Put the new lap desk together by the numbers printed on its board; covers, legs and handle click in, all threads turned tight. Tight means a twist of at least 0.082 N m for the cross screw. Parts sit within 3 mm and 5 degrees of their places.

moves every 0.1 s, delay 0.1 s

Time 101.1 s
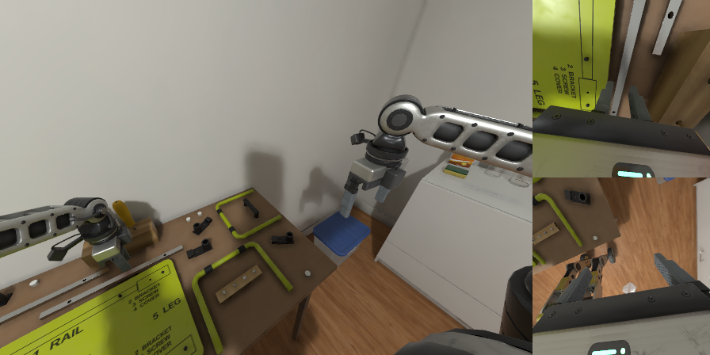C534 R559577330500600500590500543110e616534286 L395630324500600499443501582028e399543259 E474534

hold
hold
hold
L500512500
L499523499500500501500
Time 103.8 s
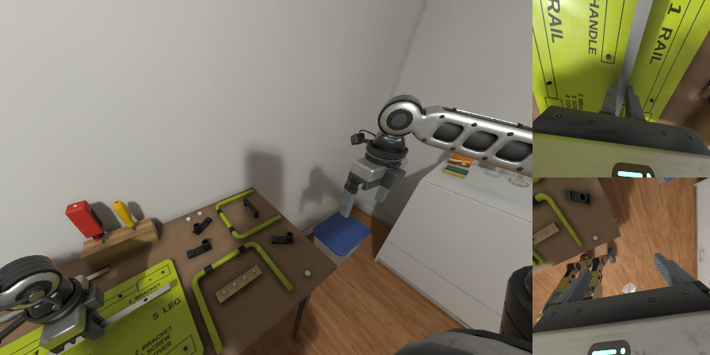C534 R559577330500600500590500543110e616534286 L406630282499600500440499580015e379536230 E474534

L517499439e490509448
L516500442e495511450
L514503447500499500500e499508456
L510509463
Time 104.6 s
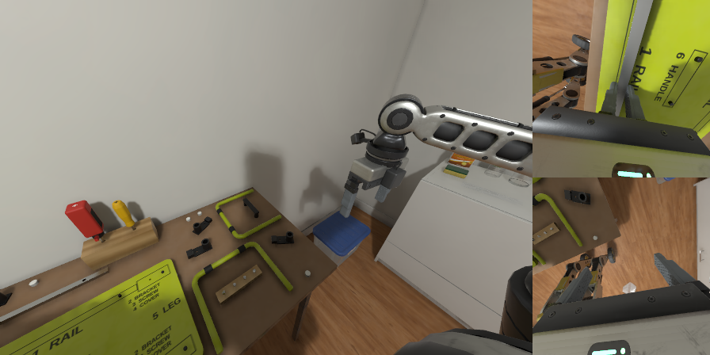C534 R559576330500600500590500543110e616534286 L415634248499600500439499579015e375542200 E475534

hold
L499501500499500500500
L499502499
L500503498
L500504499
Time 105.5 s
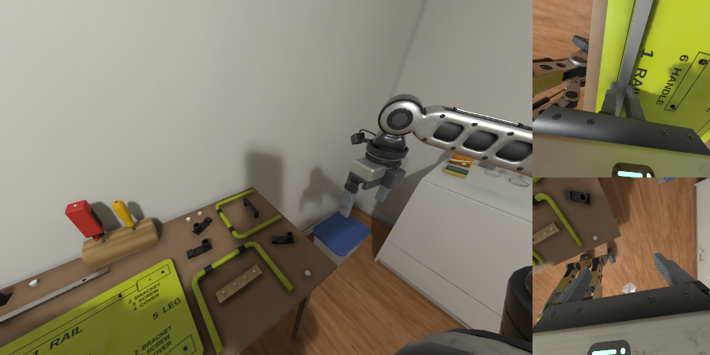C534 R559576330500600500590500543110e616534287 L415636248499600499439500579015e375543202 E475534

hold
hold
L500501500500500500515
hold
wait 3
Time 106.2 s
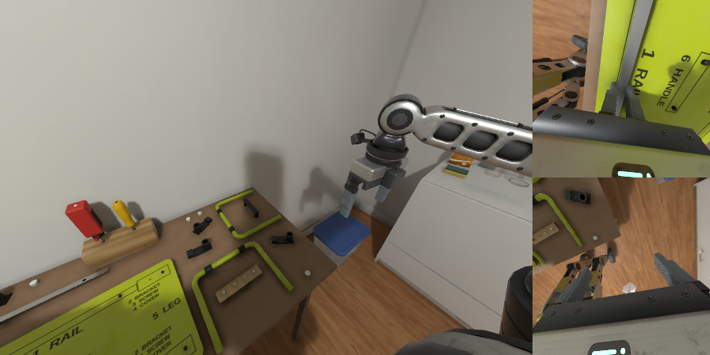C534 R559577330500600500590500543110e616534287 L414637248499600500439500579015e375543202 E474534

hold
hold
L500492500
L500481500
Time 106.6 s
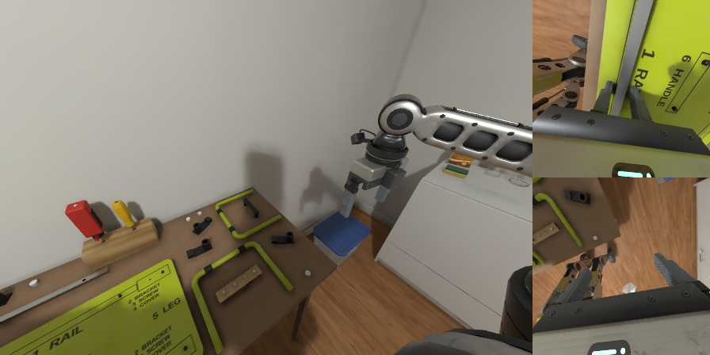C534 R559576330500600500590500543110e616534287 L415637248500600500439500579030e375543202 E475534

L500473500
L500470500
L500473500
L500480500
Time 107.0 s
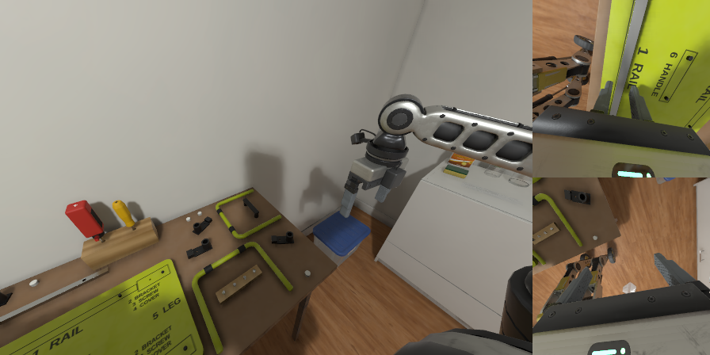C534 R559576330500600500590500543110e616534287 L414627248500600500439500579030e375540197 E474534

L500489500
hold
hold
hold
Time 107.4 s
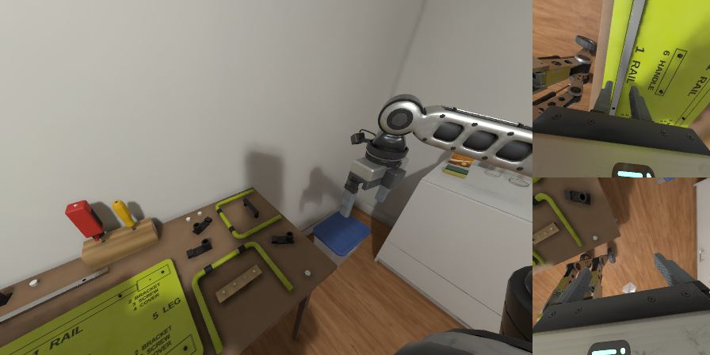C534 R559576330500600500590500543110e616534287 L414621248500600500439500579030e375539194 E474534

B500500508
B500500524
R499500500 B500500542
L499501499 B500500554
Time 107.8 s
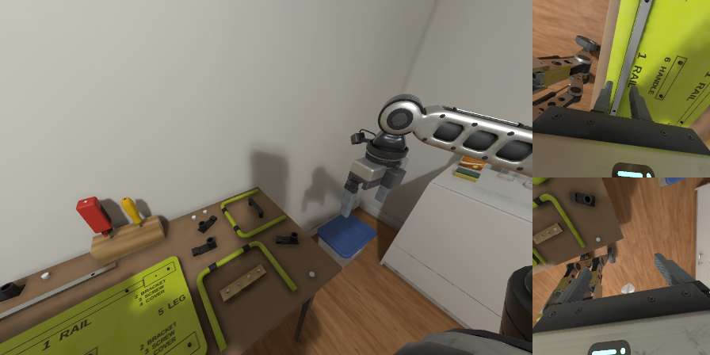C534 R559577330500600500590500543110e616534287 L414621248499600500439500579030e375539194 E474534

R499500500 B500500559
B500500557
B500500548
B500500532
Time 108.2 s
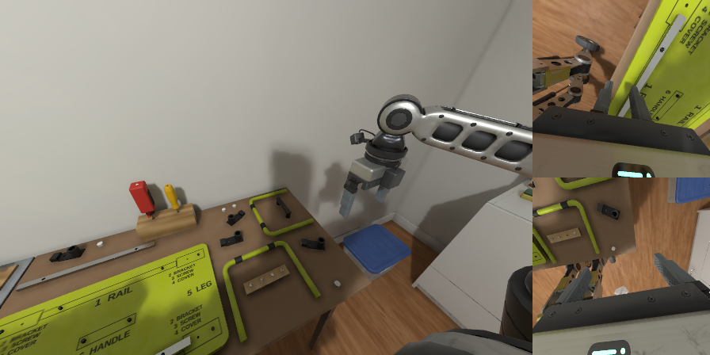C534 R559577330500600500590500543110e617534285 L414622247500600500439500579030e375539196 E475534

B501500513
R502500500 L501499501 B509500497
B524500487
B539499481
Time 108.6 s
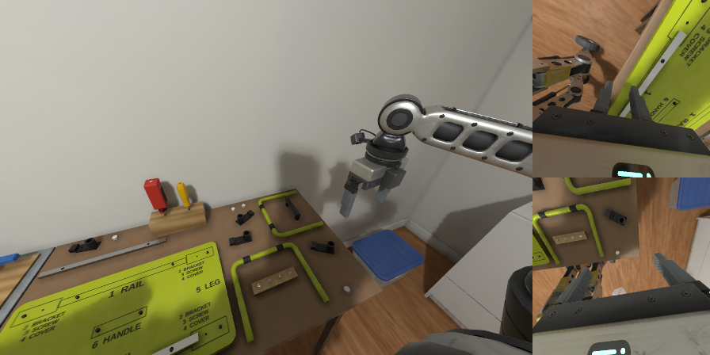C533 R559576330500600501590500543110e615534287 L414621248499600500439500579030e376539193 E474534

B547499477
B547499478
B539500482
B524500489
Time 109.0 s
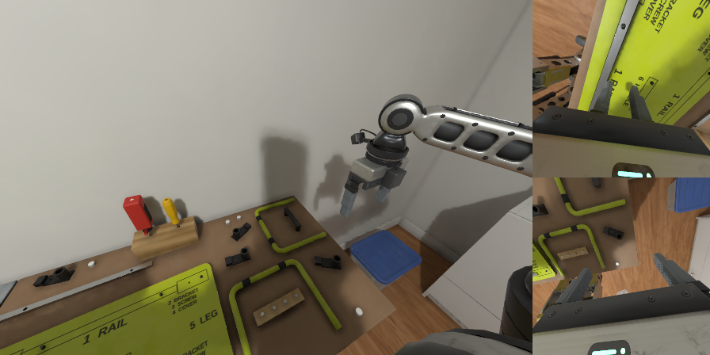C534 R559577330500600500590500543110e616533285 L415621247500600500439500579030e377539191 E475534

B507500493
B496500487
B491500471
B490500454
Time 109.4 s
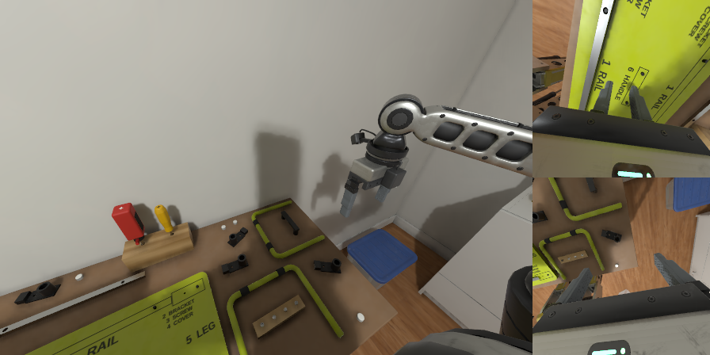C534 R559576330500600500590500543110e615534288 L414621248500600500439500579030e375539193 E475534

R501500500 L500500501 B489500442
L501500501 B488501435
B487501434
B488501439
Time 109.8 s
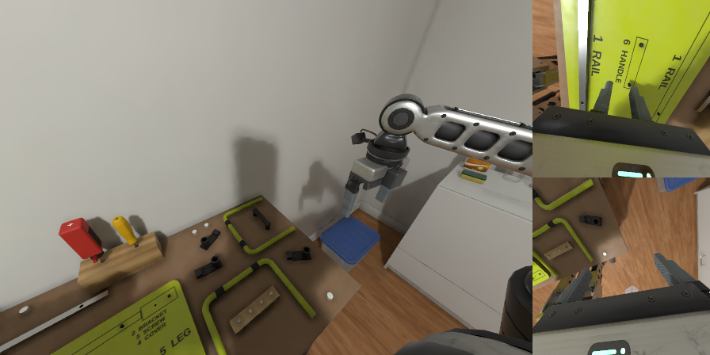C534 R559576330500600500590500543110e616533286 L415621248500600500439500579030e375539194 E474534

B490500449
B493500463
L499500500 B496500480
hold
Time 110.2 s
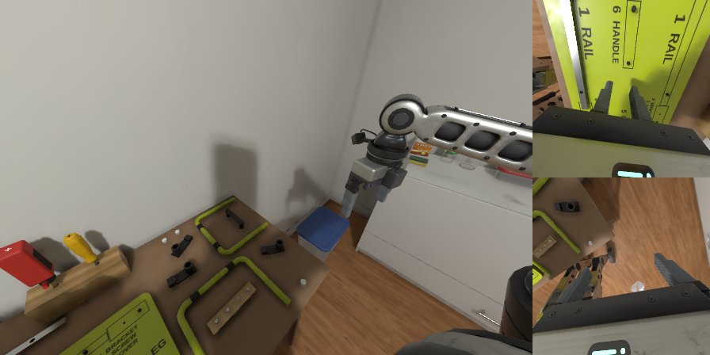C534 R559576330500600500590500543110e615533287 L415621248499600500439500579030e375539194 E474534

R498500501 L499500499
hold
hold
hold
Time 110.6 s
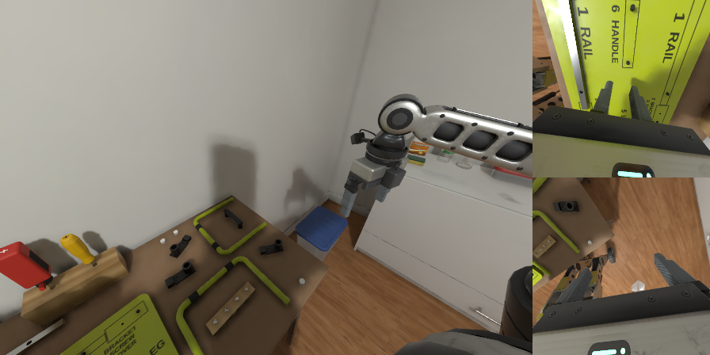C534 R559576330500600500590500543110e616534287 L414621247500600500439500579030e375539194 E475534

L489500503500499500503
L476501506
L462502510500498500500
L452503513500497500500
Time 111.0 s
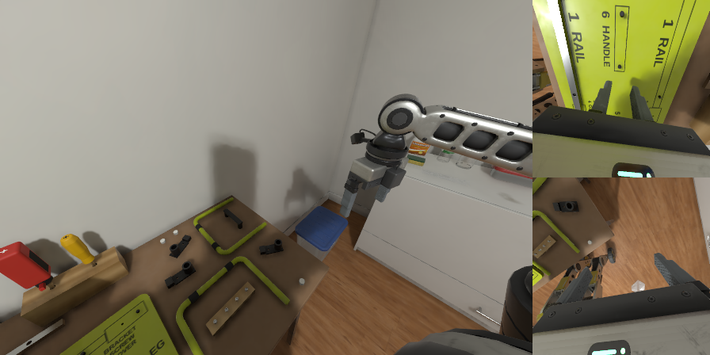C534 R559576330500600500590500543110e616534287 L407622249500600500438500578033e376538192 E475534

L445503515500496500500
L443503515500496500500
L442503515500497500500
L442503515500497500500
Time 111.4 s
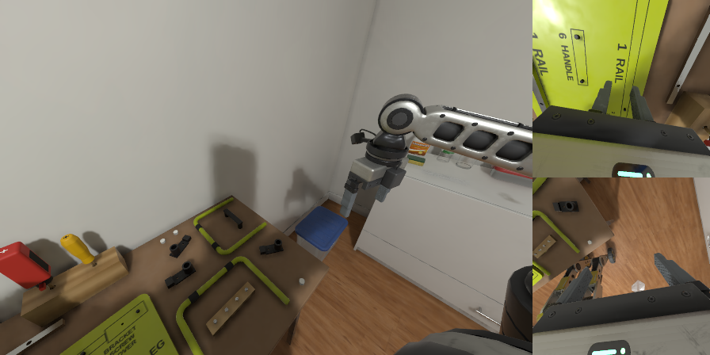C534 R559576330500600500590500543110e616534287 L380623257500600499433501574033e376538191 E475534

L442503516501496501500
L443503516501496501500e496498525
L446505514500497501500
L452506512500497501500
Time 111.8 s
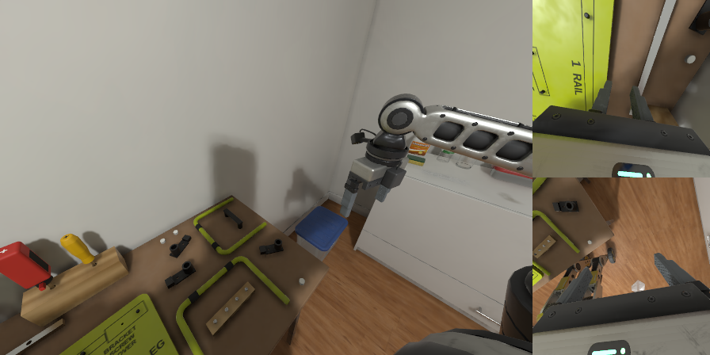C534 R559576330500600500590500543110e616534287 L356624263500600500429500571033e375537201 E475534

L469512507
L485515504500498500500
L495510501
hold
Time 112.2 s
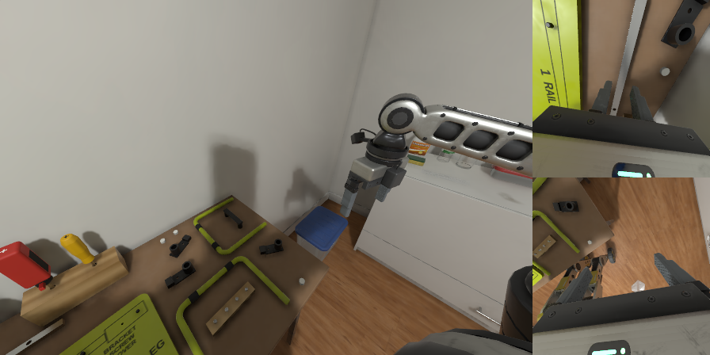C534 R559576330500600500590500543110e616534287 L347629265501600500427501569033e375540208 E474534

hold
L497512497500500501500
L495524495
L497527496
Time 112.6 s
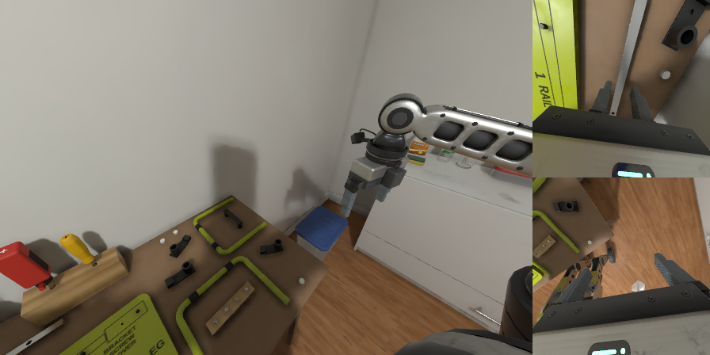C534 R559576330500600500590500543110e616534287 L346633265500600500427500568033e375541209 E474534

L499523499
L500513500
L500504500
hold
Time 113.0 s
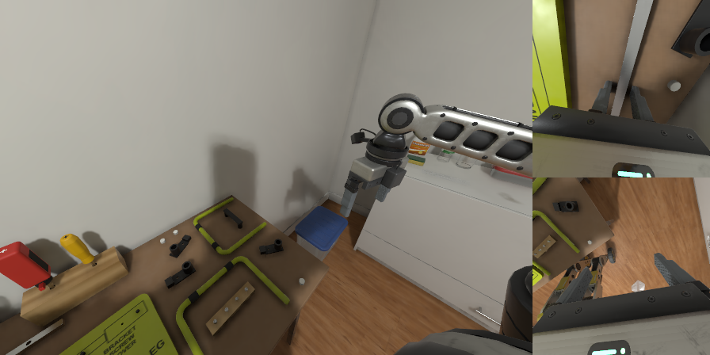C534 R559576330500600500590500543110e616534287 L345641264500600500427500569033e375546212 E474534

L500500500500500501467
hold
hold
hold
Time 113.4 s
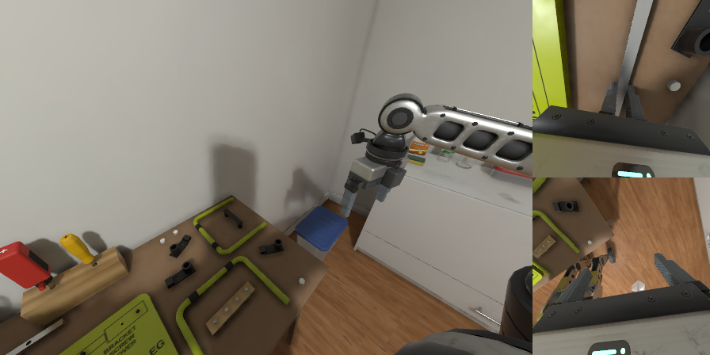C534 R559576330500600500590500543110e616534287 L345641264499600500427499569015e375546212 E475534

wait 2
L500489500
L503478500
L518475497
L537477494500499500500
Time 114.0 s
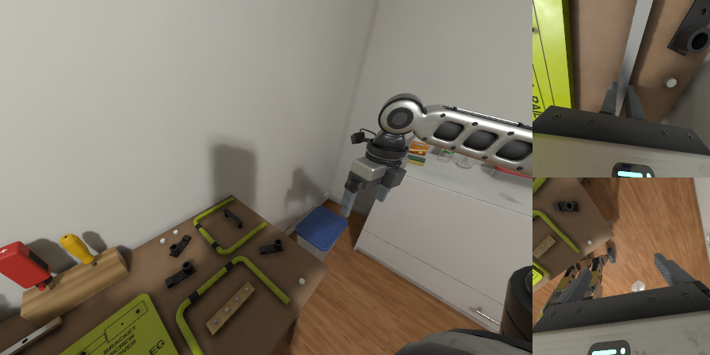C534 R559576330500600500590500543110e616534287 L346636264499600500427499568015e375543209 E475534

L552484492
L559492491
L560499491499499499500
L555503492e500498495
